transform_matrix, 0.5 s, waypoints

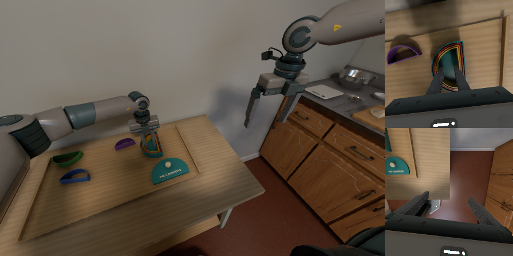R 466 -361 282, 0 0 -100, 0 -100 0, 128. L 683 79 35, 0 0 -100, 13 -99 0, 33. Base. Camera 138 -21 598, 73 -17 -66, -23 -97 0
right matrix: 1.000 0.000 -0.002 0.466 0.000 -1.000 0.002 -0.361 -0.002 -0.002 -1.000 0.282; gripper: 0.128
left matrix: 0.992 0.128 -0.005 0.683 0.128 -0.992 0.001 0.079 -0.005 -0.002 -1.000 0.035; gripper: 0.033
base: 0.000 0.000 0.000

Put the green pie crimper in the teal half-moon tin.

right matrix: 1.000 0.000 -0.001 0.466 0.000 -1.000 0.001 -0.361 -0.001 -0.001 -1.000 0.282
left matrix: 1.000 -0.015 -0.006 0.684 -0.015 -1.000 0.005 0.114 -0.006 -0.005 -1.000 0.081; gripper: 0.019
